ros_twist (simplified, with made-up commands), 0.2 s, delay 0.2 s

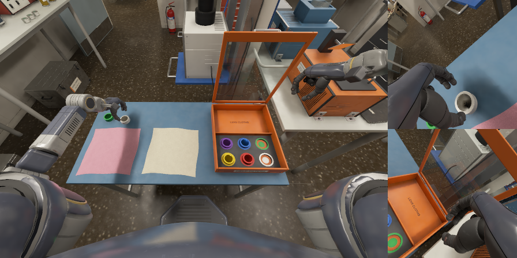R 477 -382 302, 0 0 -100, 89 46 0, 22, tips 15 28 124, 23 65 125, 6 65 125, -10 40 66, -21 39 59. L 573 390 63, 0 0 -100, -99 11 0, 54, tips 15 -13 124, 24 -81 125, 6 -82 126, -10 -40 66, -21 -39 59. Base. Head 0 58. Camera 102 0 664, 53 0 -85, 0 -100 0

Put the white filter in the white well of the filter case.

right_twist: {linear: {x: 0.000, y: 0.000, z: 0.000}, angular: {x: 0.00, y: 0.00, z: 0.00}}
right_gripper: {position: 0.022}
right_thumb: {thumb_x: 0.000, thumb_y: 0.000, thumb_z: 0.000}
right_index: {index_x: 0.000, index_y: 0.000, index_z: 0.000}
right_middle: {middle_x: 0.000, middle_y: 0.000, middle_z: 0.000}
right_ring: {ring_x: 0.000, ring_y: 0.000, ring_z: 0.000}
right_little: {little_x: 0.000, little_y: 0.000, little_z: 0.000}
left_twist: {linear: {x: 0.000, y: 0.000, z: -0.026}, angular: {x: 0.00, y: 0.00, z: 0.00}}
left_gripper: {position: 0.061}
left_thumb: {thumb_x: -0.001, thumb_y: 0.023, thumb_z: 0.000}
left_index: {index_x: 0.000, index_y: -0.026, index_z: 0.000}
left_middle: {middle_x: 0.000, middle_y: -0.020, middle_z: 0.000}
left_ring: {ring_x: 0.000, ring_y: 0.000, ring_z: 0.000}
left_little: {little_x: 0.000, little_y: 0.000, little_z: 0.000}
cmd_vel: {linear: {x: 0.000, y: 0.000}, angular: {z: 0.00}}
head: {pan: 0.00, tilt: 0.00}
